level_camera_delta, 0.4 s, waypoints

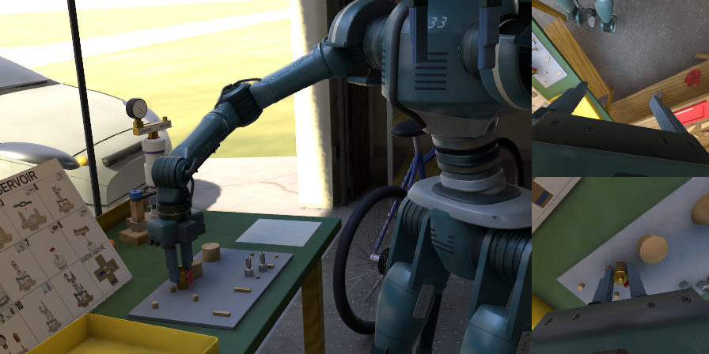R -202 538 1268, 0 100 -1, 67 1 75, 24. L 233 97 890, 0 100 0, 48 0 -88, 110. Base. Camera 579, -2 26 96, 100 6 0

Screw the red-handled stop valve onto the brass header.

R494414532500456500476 L500500500 B500500500
